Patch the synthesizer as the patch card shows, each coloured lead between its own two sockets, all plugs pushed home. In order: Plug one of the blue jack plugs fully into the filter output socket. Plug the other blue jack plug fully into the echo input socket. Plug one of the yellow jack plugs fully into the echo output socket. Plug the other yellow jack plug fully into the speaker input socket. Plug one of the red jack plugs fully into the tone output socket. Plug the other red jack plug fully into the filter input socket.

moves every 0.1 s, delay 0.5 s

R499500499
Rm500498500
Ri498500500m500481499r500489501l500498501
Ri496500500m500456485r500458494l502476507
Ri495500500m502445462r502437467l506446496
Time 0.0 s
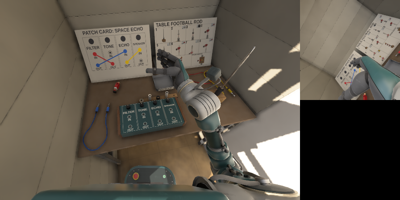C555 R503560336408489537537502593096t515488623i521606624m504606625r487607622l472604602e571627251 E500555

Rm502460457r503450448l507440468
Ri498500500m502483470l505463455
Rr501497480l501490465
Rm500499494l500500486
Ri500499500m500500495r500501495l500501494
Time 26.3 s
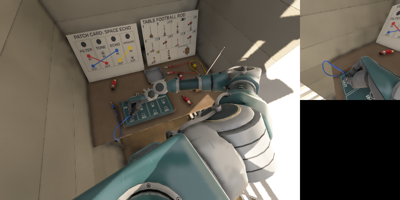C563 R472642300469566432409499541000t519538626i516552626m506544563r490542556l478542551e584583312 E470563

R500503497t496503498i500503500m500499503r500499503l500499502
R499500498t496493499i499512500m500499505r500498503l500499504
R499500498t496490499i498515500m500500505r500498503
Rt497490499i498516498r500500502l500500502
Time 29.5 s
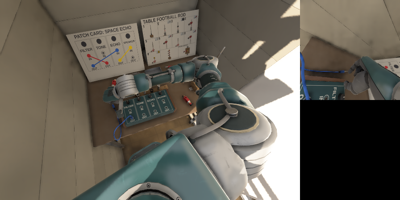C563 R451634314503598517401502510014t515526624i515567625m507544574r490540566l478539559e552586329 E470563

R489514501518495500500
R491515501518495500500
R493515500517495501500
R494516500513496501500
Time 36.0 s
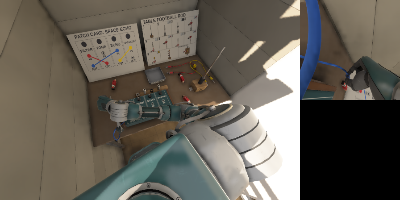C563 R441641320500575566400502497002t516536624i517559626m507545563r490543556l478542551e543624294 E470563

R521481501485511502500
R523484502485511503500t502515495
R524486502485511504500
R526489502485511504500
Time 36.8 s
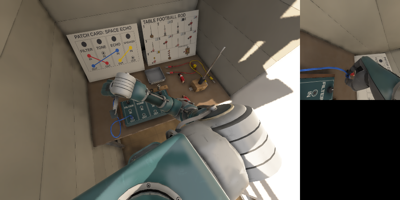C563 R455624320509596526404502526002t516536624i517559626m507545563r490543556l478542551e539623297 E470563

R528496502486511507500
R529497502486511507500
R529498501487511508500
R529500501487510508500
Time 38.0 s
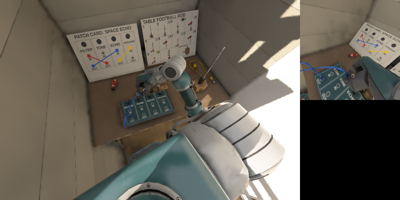C563 R488619321476592470425502566002t516536624i517559626m507545563r490543556l478542551e560627276 E470563

R511523499493508508500
R505522499495505505500
R502520499498502503500
R501514500
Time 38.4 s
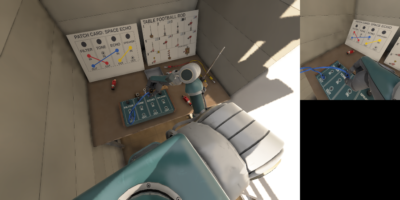C563 R498622321457582461435502576002t516536624i517559626m507545563r490543556l478542551e562628261 E470563

R500508499500500500500
hold
hold
hold
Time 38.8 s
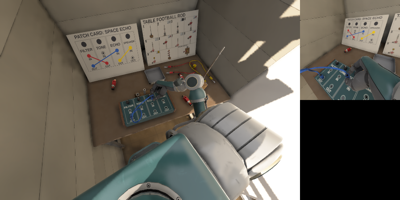C563 R502631321445573459443503582002t516536624i517559626m507545563r490543556l478542551e560629249 E470563

R499501500498500496500
R498503500496500493500
R498504500494500491500
R498504500494500491500t503515495e502500514
Re500501510
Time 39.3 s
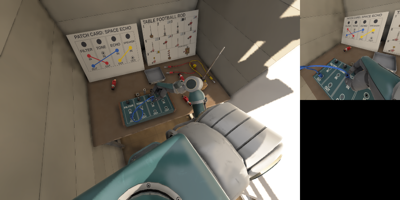C563 R502634321445572459443503582002t516536624i517559626m507545563r490543556l478542551e560629247 E470563

R499501500499500497500
hold
hold
R500500498503500501500
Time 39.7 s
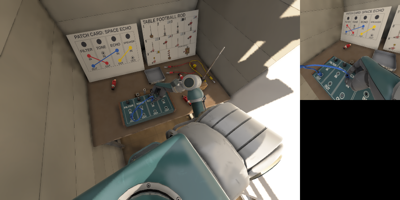C563 R502635321450574455443511582002t516536624i517559626m507545563r490543556l478542551e561628251 E470563

R500501498505500502500
R500503498505500502500
R500505499503500502500
R500507499
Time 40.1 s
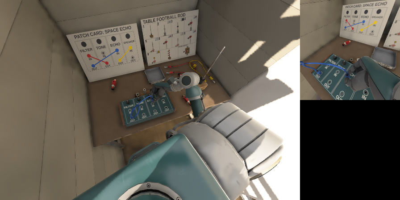C563 R502636321455576453444517581002t518535624i517559626m507545563r490543556l478542551e561628253 E470563

R499507499t500516495
R499504499
hold
hold
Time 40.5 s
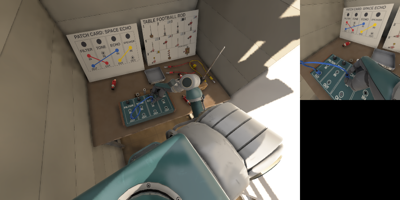C563 R502637321453577456444512582002t518535624i517559626m507545563r490543556l478542551e561628250 E470563

hold
hold
hold
R500500500
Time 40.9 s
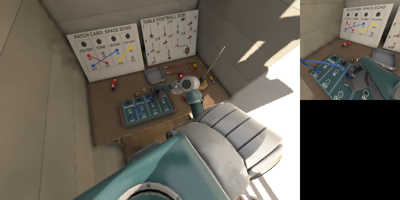C563 R502639321452577457444511582002t518536624i517559626m507545563r490543556l478542551e561628249 E470563

hold
hold
R499500499
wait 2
R499503499
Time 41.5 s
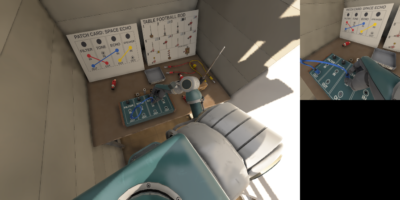C563 R502639321452577457444511582002t517536625i517559626m507545563r490543556l478542551e561628249 E470563

R499506499
R500508499
R500508500
R500509500t500518493i502480492
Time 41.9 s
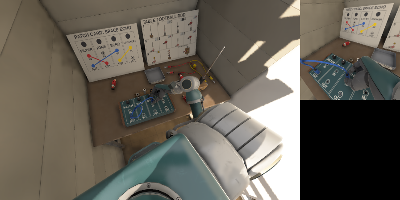C563 R502639321452577457444511582002t517536625i517559626m507545563r490543556l478542551e561628249 E470563

R499510499t500522491i503477490
R499507499t500525489i504474488
Rt501528487i506472486
Rt501531485i506469484
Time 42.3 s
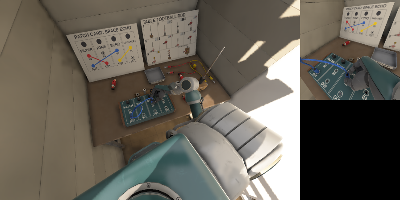C563 R502641321452577457443510582002t518536625i517559626m507545563r490543556l478542551e560628248 E470563

Rt501533484i506468483
hold
R500503499t500517494i502483494
R499500499t500499500i499500500
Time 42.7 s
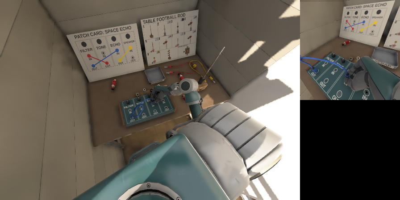C563 R502643321452577457443510582001t518536624i516558626m507545563r490543556l478542551e560628248 E470563

R499499499i500501500
R499499499t500499500i500501500
R500493498502500502500t500499500i500501500
R500483497507500505500t500498500i500502500
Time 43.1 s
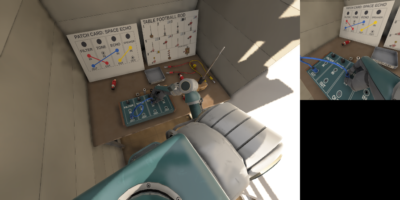C563 R502643322452577458443510582001t518536624i516558626m507545563r490543556l478542551e560628248 E470563

R500481496508500506500t500496499i499503499e505496489
R499489497505500504500t500497499e505496493
R500497499t499499500i500502500m500499504r500500503l501498502e503498498
Rt498500500i500501500r500499504l500499503
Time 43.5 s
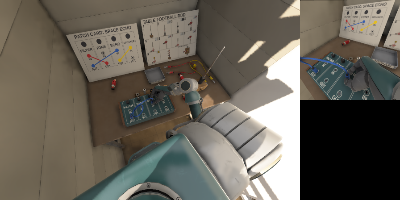C563 R502643321452577457444511582005t518533625i516560626m507545563r490543556l478542551e560628247 E470563

Rm500499507r500497505l500498505
Rm500500504r500498505
R499500499t499504500i500495500m499500507r500499506l501499505
Ri500496500
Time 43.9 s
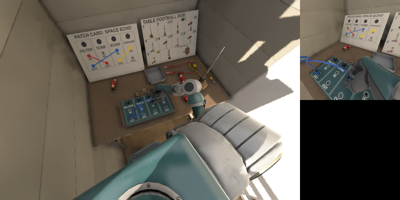C563 R502637321448577464443500582009t518530624i515563625m507545563r490543556l478542551e562628244 E470563

Ri500495500
Rt500503500i501495500m500500501
Rt500503500i501495500
Rt500503500i501495500
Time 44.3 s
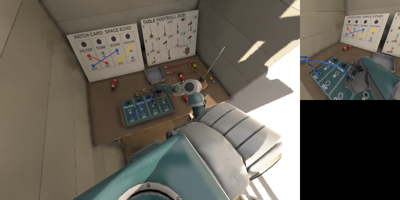C563 R502637321447577464443500582009t516530624i515564625m507544569r490540562l478540556e561628244 E470563

Rt500503500i500499500
Rt500503500
Rt500502500
Rt500506498i501491497m500500499r500500499
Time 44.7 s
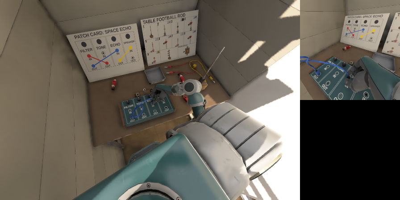C563 R502637321447577463443500582002t515534624i516558626m506544574r490540566l479539559e561628244 E470563

Rt501513495i503483494m500500497r500500497l500500497
Rt502518493i504478491
Rt502518493m500500497r500500497l501500497
Rm500500497r500500497l501501498
Rm500500497r500500497l501501498
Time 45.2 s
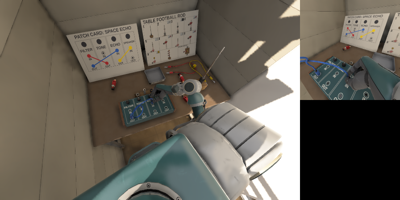C563 R502637321447577463443500582000t515538624i516556626m506544573r490540565l479539559e561628244 E470563

Ri504479491m500500497r500500497l500500498
Rm500500497r500500497l500500498
hold
R499505499m500500497r500501498l500501498
R499510498
R500513498e503499495
R500517498m500501498r499501499l500501499e507497495
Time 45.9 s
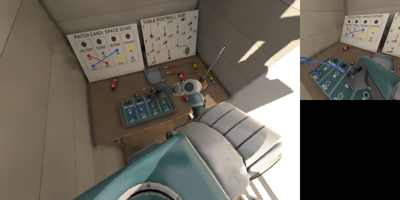C563 R502637321447577464443500582000t515539624i516554626m506544567r490540559l479540554e561628244 E470563

R499520498e510496495
R499521498e509496495
R499515497t500519492r500501499e506497496
hold
hold
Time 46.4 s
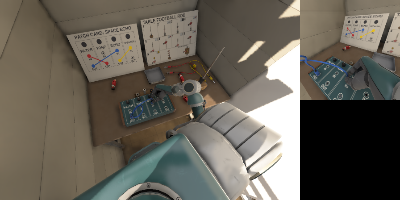C563 R502639321447576464443499582000t517538624i516554626m506544564r490541557l479541552e562627244 E470563

R499506498t499519493r500501500
R499500499t498512496i502488495m500500502r500500501l500499501
R499499499t498499499i500502499m500499504r500499503l501497503
Rt498491500i499512500m500499509r500498508l501498507
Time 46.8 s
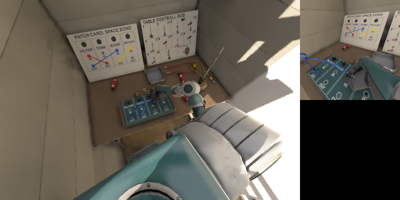C563 R502642322446576464443498582000t518538624i517553625m506545563r490542557l478542551e565626244 E470563

Rt498489500i499514500m500499505r500499505
R500499500i498513500l500500504
R502492502t499496500i499505500m500500502r500500502l500500502
R505485504501500499500
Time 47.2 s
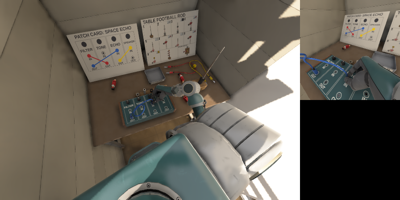C563 R502641322447576464443500582000t517537624i516553625m506545563r490543556l478542551e566626245 E470563

R508479506502500498500i500499500m500500502r500500502
R510476508503499496500m500500502r500500502
R512471513505498493500
R515468516508497489500m500500502
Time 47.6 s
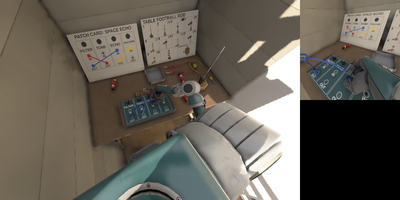C563 R502641321447577463443500582013t515527624i515567625m506544570r490541563l479539558e566626244 E470563

R517470519510495486500
R519474520511494485500e519486538
R521479522511492486500
R524482523512490487500
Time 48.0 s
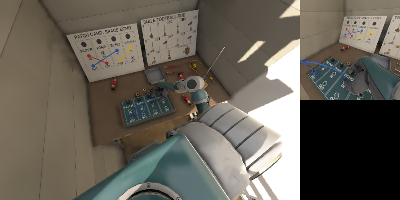C563 R506634324450579465443500582015t515526624i515568625m506544572r490541565l479539559e569625249 E470563

R527486524512489488500
R530489525512488489500
R532494526512489489500
R532497526513490488500
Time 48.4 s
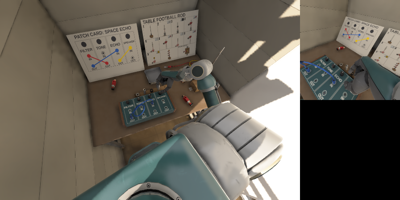C563 R513622332467590473438500578014t515526624i515568625m507544574r490541566l479539559e578620263 E470563

R530502524514493488500
R528505522515495488500
R525508520516497488500
R522509518516499488500
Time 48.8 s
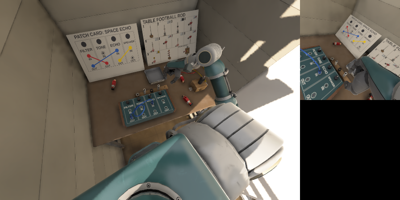C563 R525617342486598485427500568014t515526624i515568625m507544574r490541566l479539559e585612274 E470563

R519511516516502488500
R517512516516503488500
R516513515516504488500
R516514514516505487500
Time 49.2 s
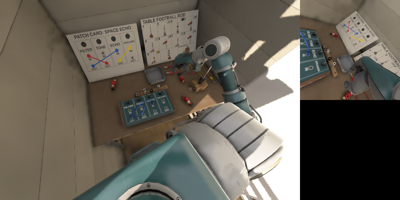C563 R538617353503600503420501560014t515526624i515568625m507544574r490541566l479539559e590607276 E470563

R515514514515507488500e489513484
R514514514514508488500
R514515515513510488500
R514515514512512488500
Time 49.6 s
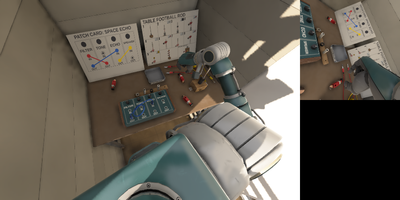C563 R547621362520595525420501561014t515526624i515568625m507544574r490541566l479539559e591608271 E470563

R514515515510514489500
R514514515509515490500
R513512514507516491500
R513510513504518493500
